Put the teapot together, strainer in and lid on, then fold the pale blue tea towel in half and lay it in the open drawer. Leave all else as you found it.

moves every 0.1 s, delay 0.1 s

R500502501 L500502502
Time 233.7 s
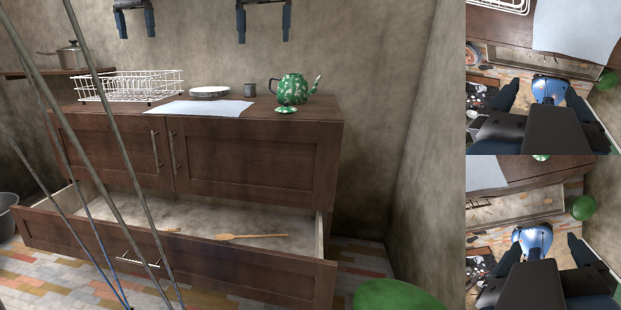C522 R518493420500600500596500471094e495459350 L423485478500600500596500471094e400446406

R502504509502501500500 L500503502
R506508520504501500500 L499505502501500500500
R511512532507502500500 L498507503502500500500
R514515543510503500500 L498509503503500500500
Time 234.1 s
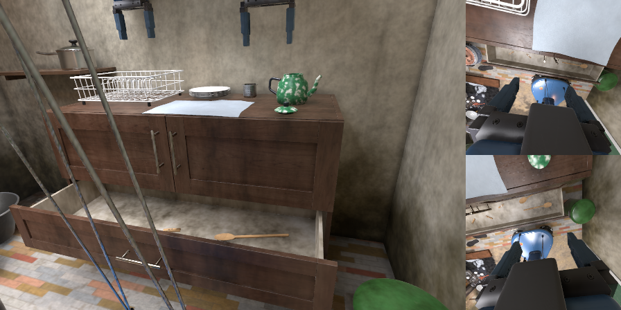C522 R522495424502600504595499470094e496459351 L423485478501600501596500471094e400446406

R516516549512504500500 L498509502503500500500
R517517550513504500500 L498508501502501500500
R517517550513504500500 L498505500502501500500
R517516550513504500500 L498503498
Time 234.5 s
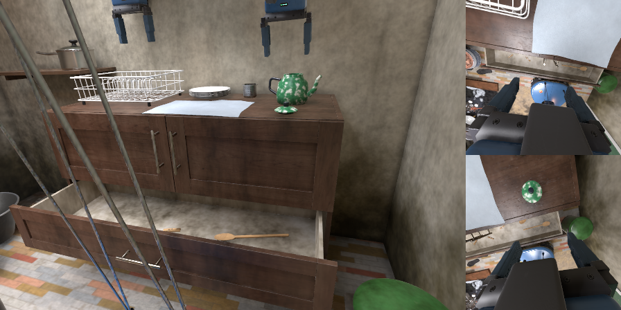C522 R537502439510598519593498465094e500456357 L423488478502600505596499471094e399448404

R517516550513504500500 L498502497
R517517550513504500500 L498500496
R517516550512504500500 L498498494499500500500
R516515549512504500500 L499497493498500500500
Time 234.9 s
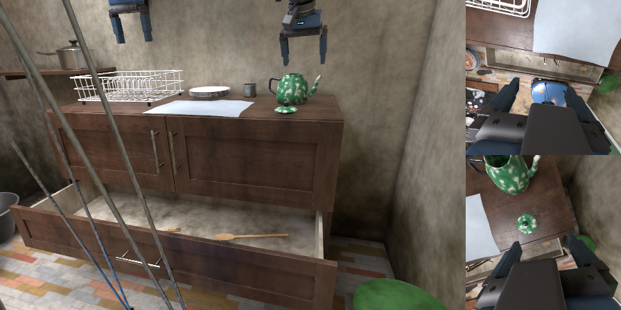C522 R553508455519592534591497458094e506452365 L421488476503600506596499470094e398450402

R514513542511503500500 L499497495
R510511531508502500500 L500499496
R506507519505502500500 L500500498499500499500
hold
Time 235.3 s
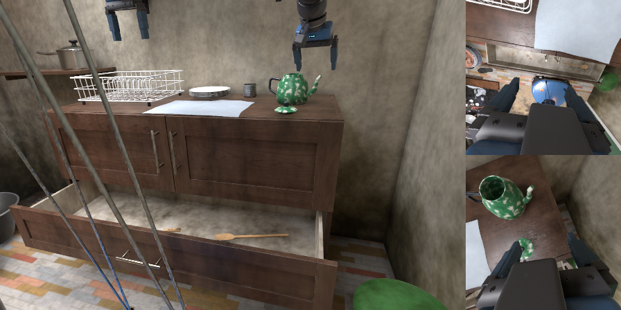C522 R565513466526586544589497454094e513444374 L420486474502600504596499470094e397451400

R500503503
hold
hold
hold
R500504503
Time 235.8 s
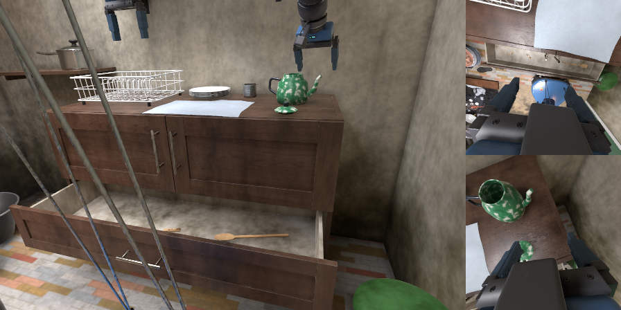C522 R565513467527585545589497454094e514444375 L419486473502600503596499470094e397450401

R500505504 L500503503
R500505505 L499503504
R500504505 L499503503
hold
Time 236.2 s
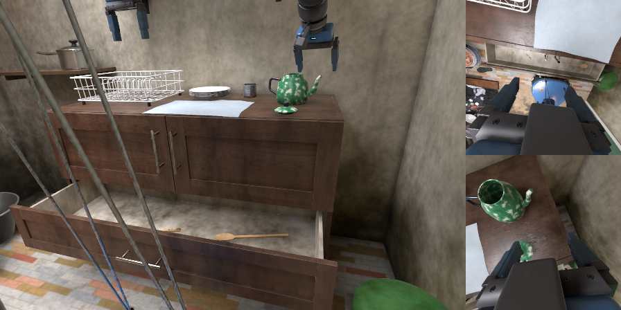C522 R566513467526585545589497454094e514443375 L420486474502600503596499470094e397450401

hold
hold
B501500505
B505499517
B509498533
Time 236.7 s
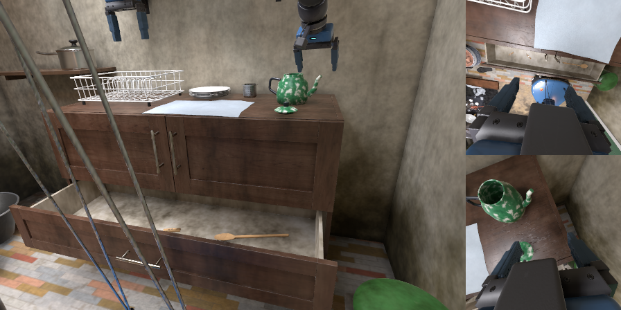C522 R565513468526585545589497454094e514443376 L419486474502600503596499471094e397450401

B513498547
R498505505 B517498558
B519497565
B519497568
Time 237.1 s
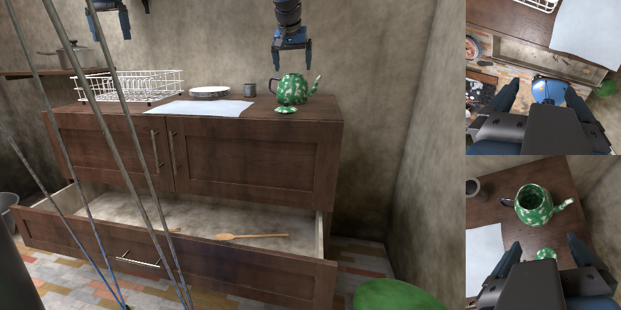C522 R546513489520585548594497466094e508443392 L401486476502600504599499484094e389450401

B518498566
B517498560
B514498550
B510498537
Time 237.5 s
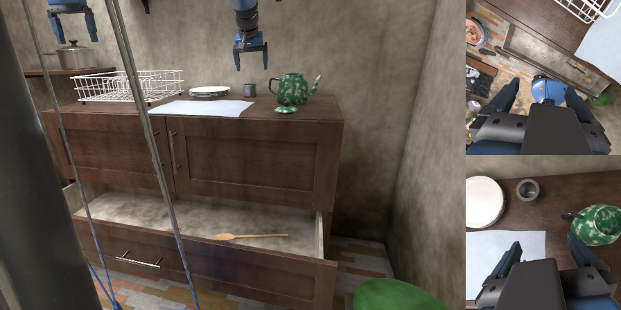C522 R513514518510585551599497486094e496443414 L373486475501600504600499504094e377450399

B506499522
hold
hold
hold
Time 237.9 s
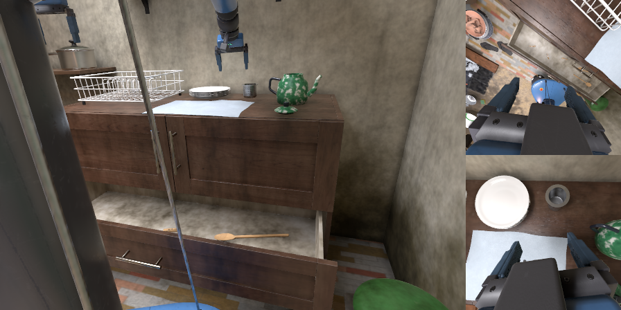C522 R499514526506586551600497493094e490443422 L363487473501600504599498512094e372450397

hold
hold
hold
hold
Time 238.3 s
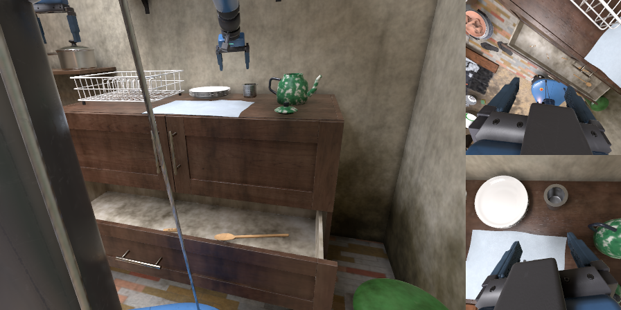C522 R500513525506585552600497493094e490443421 L364486473501600504599499512094e372450397

hold
hold
hold
R500502502
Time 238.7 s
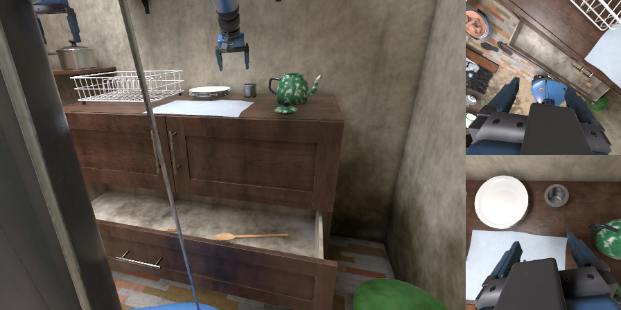C522 R500514526506585552600497493094e490443421 L363486473501600504599499512094e372450397

L499503502
L499505502
Re500513489 L500506502e501508493
L500507502e501511494
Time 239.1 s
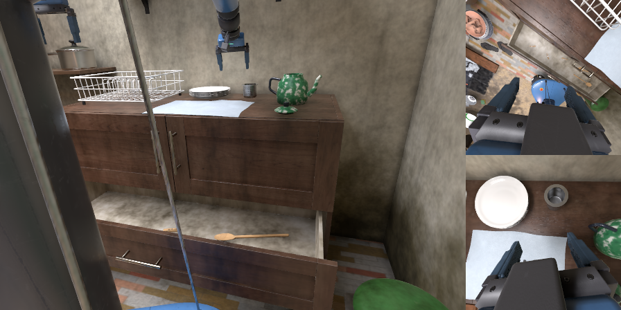C522 R500513526506585552600497493094e490443421 L363487473501600504599499512094e372450397

L500507502e501511494
Re500516488 L500508502e501511493
Re500518488 L500511501e501513493
Re500519488 L500512501e501514493
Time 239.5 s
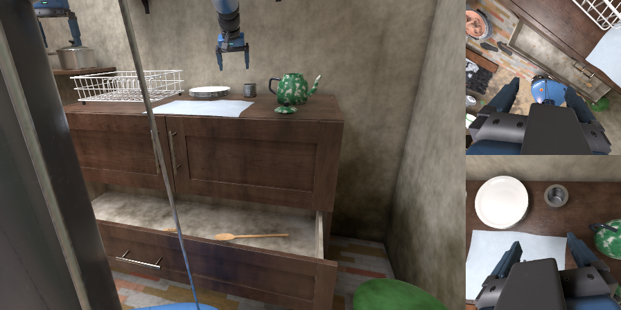C522 R500513526506585552600497493094e490447420 L363489473501600504599499512094e372453397

R500502502e500520489 L499513502e501515494
Re500521489 L499514502e501516494
Re500522489 L500515502e501517494
Re500522490 L500516502e501518494
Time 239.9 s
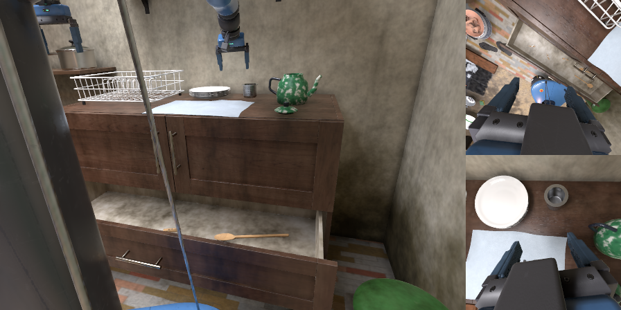C522 R500513526506585552600497493094e490453419 L363494473501600504599499512094e372458397

Re500522491 L500517502e501519494
Re500523491 L499518501e501521494
Re500524492 L499519501e501522494
Re500524492 L500520502e501522494
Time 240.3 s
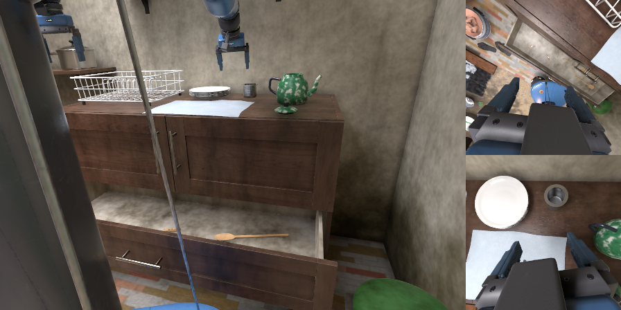C522 R500513526506585552600497493094e490460418 L363501473501600504599499512094e372465397

Re500524493 L500521502e501522494
Re500524494 L500522502e501523494
Re500524495 L500522502e501524494
Re500524496 L500523502e501524494
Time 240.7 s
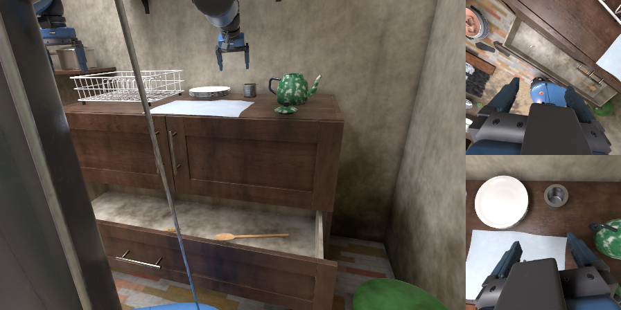C522 R500513526506585552600497493094e490469418 L363510473501600504599499512094e372474397

Re500523496 L499523501e501524494
Re500522497 L499524501e501524493
Re501522497 L500524502e501524493
Re501522498 L500524502e501524494
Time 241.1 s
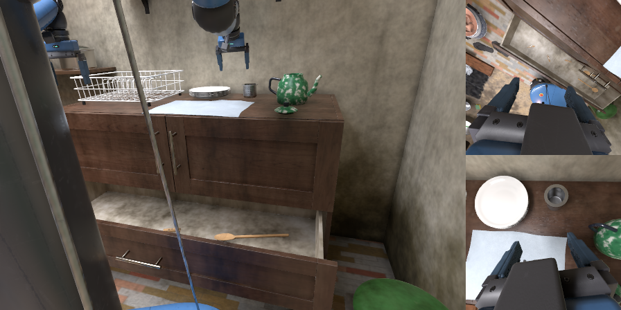C522 R500513526506585552600497493094e490477419 L363520473501600504599499512094e372483397

Re501521499 L500525501e501524494
Re501521499 L500523501e501524494
Re501521500 L500522502e501524494
Re501520500 L499522502e501524495
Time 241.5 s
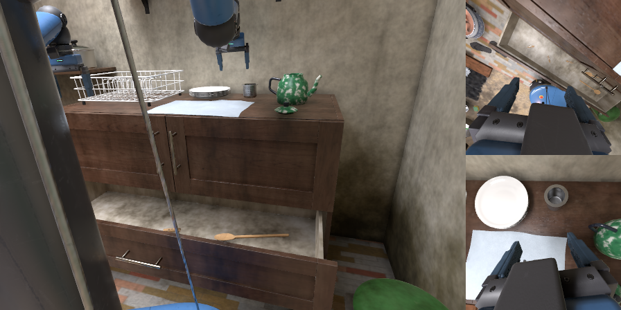C522 R500513526506585552600497493094e490485421 L363528473501600504599499512094e372492396

Re501519501 L499522501e501523494
Re501519501 L500521501e501523494
Re501519502 L500521502e501523495
Re501519502 L500522502e501523495
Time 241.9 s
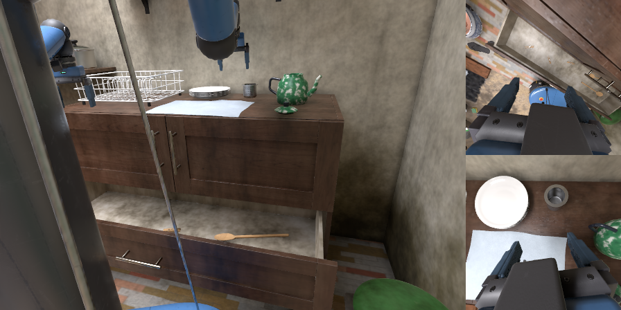C522 R500513526506585552600497493094e490492423 L363538473501600504599499512094e372501396

Re501518503 L500522501e501523495
Re501518503 L500523501e501524494
Re501517503 L500522502e501524495
Re501517504 L499522502e501523495
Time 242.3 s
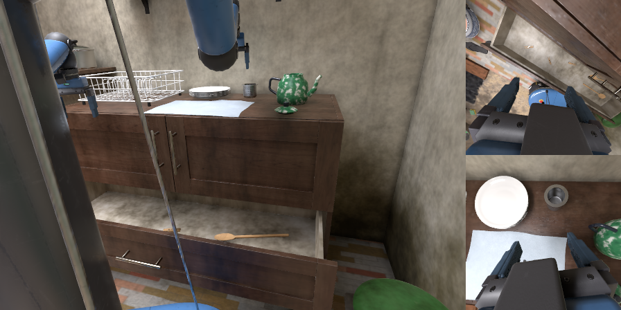C522 R500513526506585552600497493094e490499426 L363547473501600504599499512094e372510396

Re501516504 L499522501e501523495
Re501516504 L500521501e501523495
Re501515505 L500520501e501523495
Re501515505 L500520502e501523496
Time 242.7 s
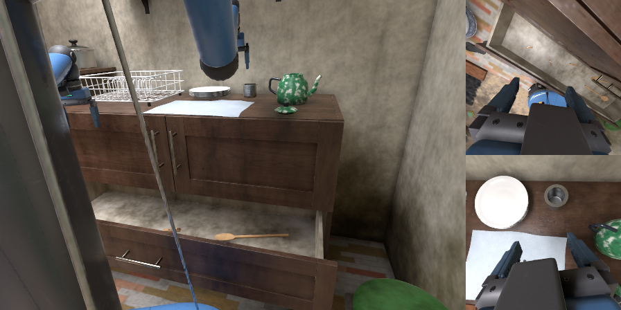C522 R500513526506585552600497493094e490505429 L363556473501600504599499512094e372519396

Re501515505 L500519502e501523496
Re501515505 L500518501e501523496
Re501513505 L499517501e501521496
Re501510504 L499516501e501517496
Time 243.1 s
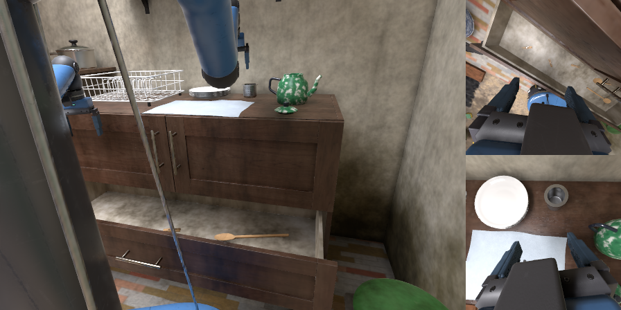C522 R500513526506585552600497493094e491510432 L363564473501600504599499512094e372528397

Re501509503 L500515501e501515495
Re501509502 L500515501e501515495
R500503501e501509502 L500514501e501514495
Re501508502 L500512501e501512496
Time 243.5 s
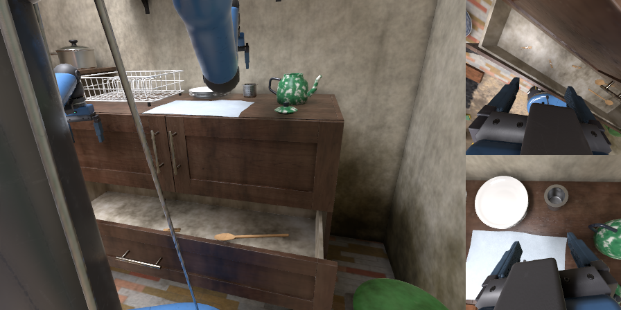C522 R500513526506585552600497493094e491513435 L363570473501600504599499512094e372534397

Re501506502 L500510501e501511496
L500509502e501510496
L500508502e501508496
R499503502 L500507501e501507495
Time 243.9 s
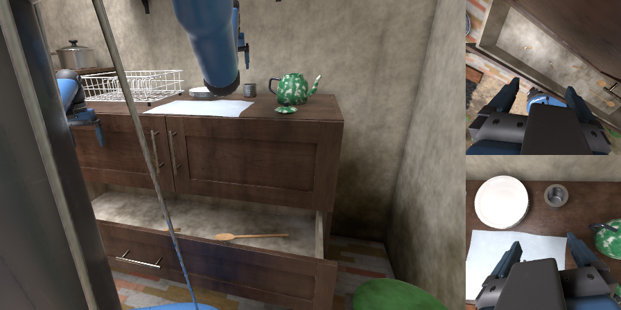C522 R500513526506585552600497493094e491515436 L363574473501600504599499512094e372538397

L500506501e501506495
hold
hold
L499502501
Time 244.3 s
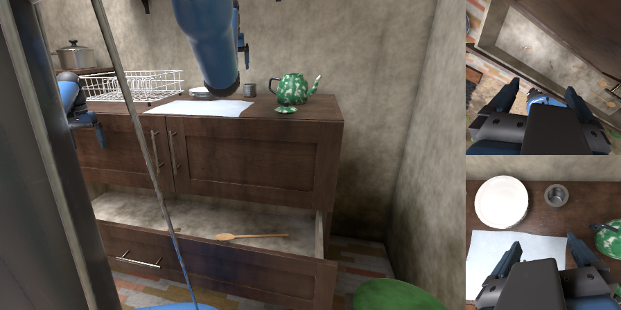C522 R500514526506585552600497493094e491516437 L363575473501600504599499512094e372540397

hold
hold
R506506513501501500500
R513510525503502501500
R519514536504503501500
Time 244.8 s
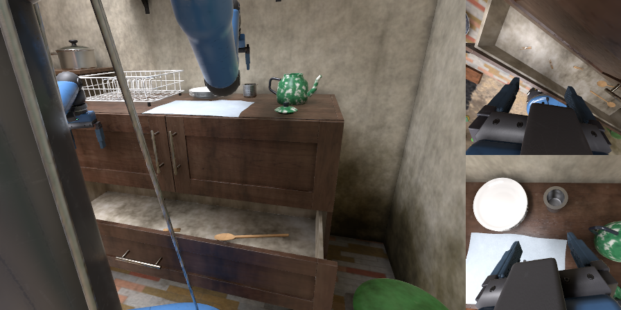C522 R501515529507585553600497492094e491515437 L363575473501600504599499512094e372540397

R523517544505503501500
R523518547506503501500
R523516544506504501500
R518513535505503500500
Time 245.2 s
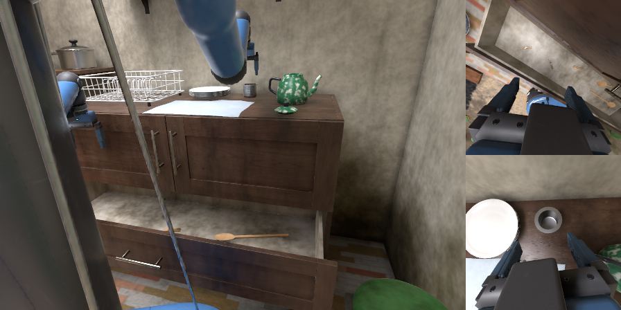C522 R512522547508581558599499487094e496508441 L363575473501600504599499512094e372540396

R512509526504502500500
R506506515
hold
hold
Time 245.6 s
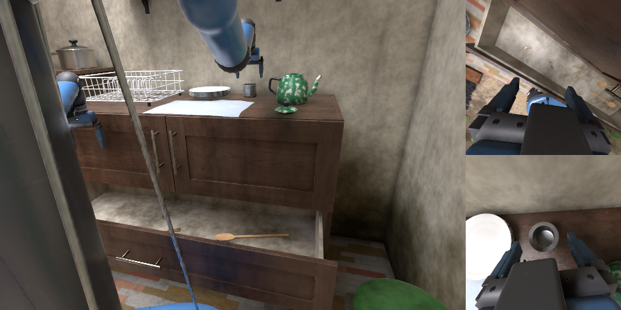C522 R517524555509578561599500485094e498501445 L363575473501600504599499512094e372540396

hold
hold
hold
R500501503
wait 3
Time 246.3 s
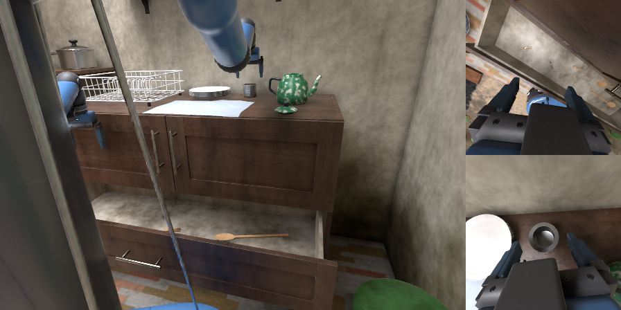C522 R517524555509578562599500485094e498501445 L363575473501600504599499512094e372540396

R500509506
R500516511499500500500
R501520514
R501522515499500500500
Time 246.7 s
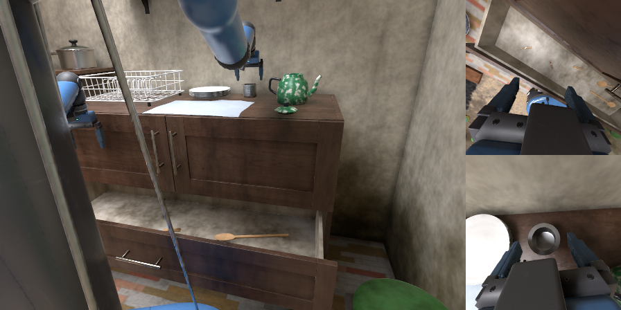C522 R517528558509579561599500485094e498499446 L363575473501600504599499512094e372540396

R501520514
R501515512499501500500
R501509508
hold
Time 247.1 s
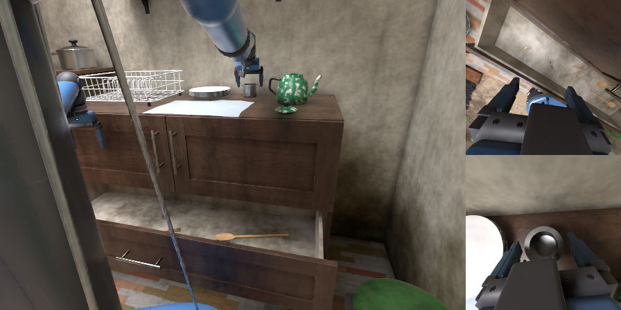C522 R517535561510580560599500484094e499491449 L363575473501600504599499512094e372540396

hold
R500503505500500500492
hold
hold
hold
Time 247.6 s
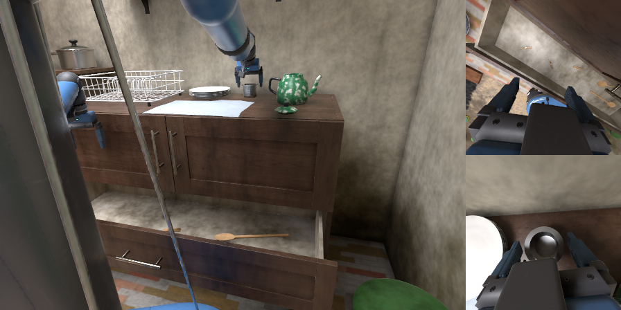C522 R517535561510579560599500484086e499490449 L363575473501600504599499512094e372540396

R500502504500500500492
hold
R501503505500500500492
hold
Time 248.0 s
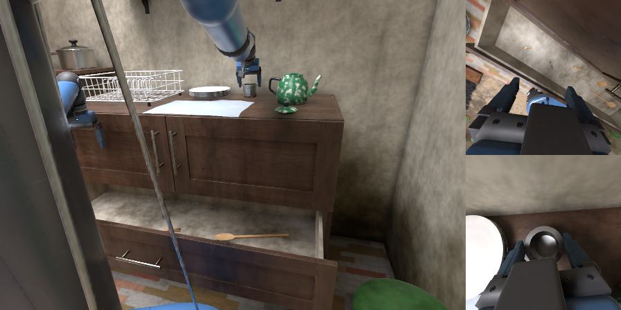C522 R517535561510579560599500484077e499490449 L363575473501600504599499512094e372540396

hold
hold
R500490499499500500492
R502476492
R511467484500501500500
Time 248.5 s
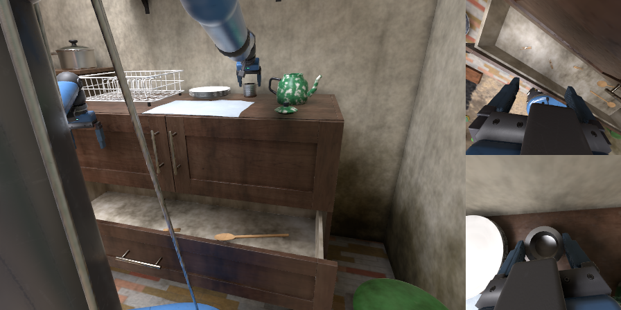C522 R517533561510580560599500484076e499491449 L363575473501600504599499512094e372540396

R521464478
R527464474500501500500
R530466473499502500500
R531468472
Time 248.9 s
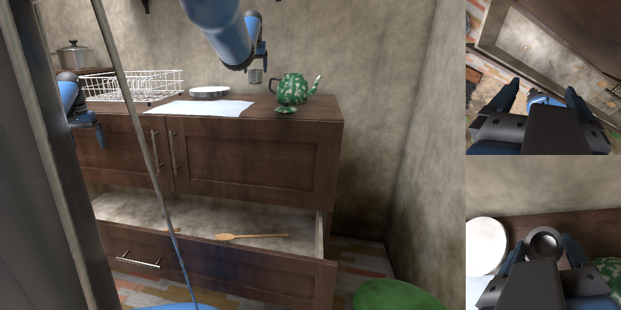C522 R525517550511579560599500483076e503500444 L363575473501600504599499512094e372540397

R531470470
R533477467500501500500
R536483464500502500500
R537490463
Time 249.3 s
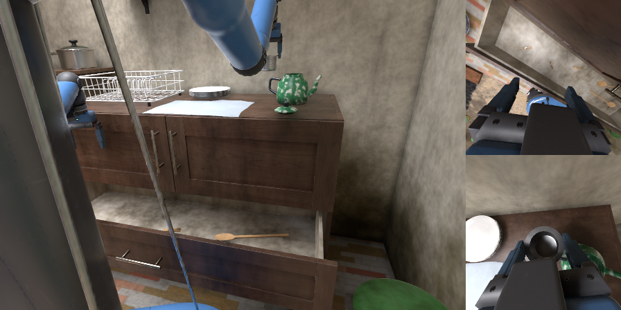C522 R538503536512579560598500481076e510504441 L363575473501600504599499512094e372540397

R535497464499501500500
R528501472499501500500
R520503481
R511503491
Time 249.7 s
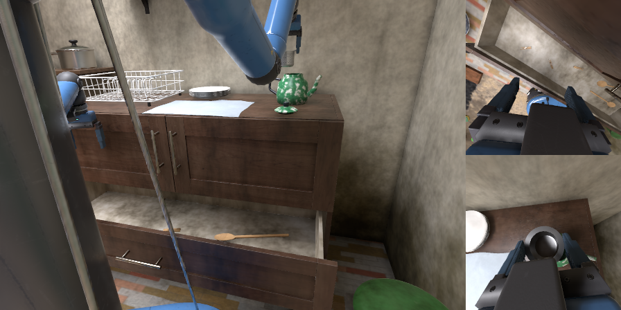C522 R551500520513579559598500479076e518509434 L363575473501600504599499512094e372540396

R503502498500501500500
R500502501
hold
hold
